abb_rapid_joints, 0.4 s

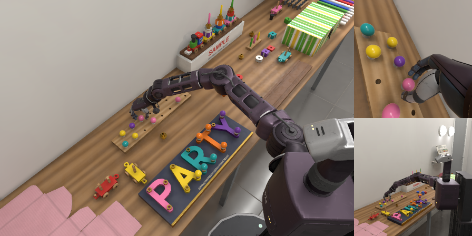R joints 90 64 -117 63 103 -29 -1, 566 -467 44, 0 0 -100, 100 -6 0, 35, tips 13 14 105, 20 62 106, 5 61 106, -8 34 56, -18 33 50. Torso joints 646. Base. Camera 370 271 994, 3 -61 -79, -100 -4 -1
MoveAbsJ [89.9,63.8,-116.9,62.8,103.4,-29.2,-0.7], vmax, fine, tool0;
g_MoveTo 35.2;
Set_thumb [12.7,13.8,104.8];
Set_index [20.3,61.9,105.8];
Set_middle [5.1,61.3,105.5];
Set_ring [-8.4,33.9,55.7];
Set_little [-18.0,32.9,50.2];
Set_torso [645.7];
Set_base [0.0,0.0,0.0];

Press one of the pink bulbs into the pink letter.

MoveAbsJ [89.6,63.8,-116.8,62.7,103.4,-28.9,-0.7], vmax, fine, tool0;
g_MoveTo 17.7;
Set_thumb [12.7,21.7,104.8];
Set_index [20.4,50.2,105.8];
Set_middle [5.1,51.3,105.6];
Set_little [-17.4,33.0,49.5];
Set_base [-0.1,-0.1,0.0];
